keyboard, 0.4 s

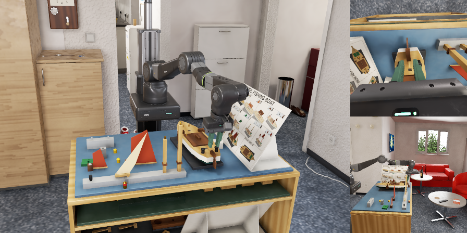R 169 568 1209, -7 98 21, -95 0 -31, 21. Base. Camera 713, 1 35 94, 100 -3 0

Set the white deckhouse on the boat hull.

> d2 B -1 -8 0.9
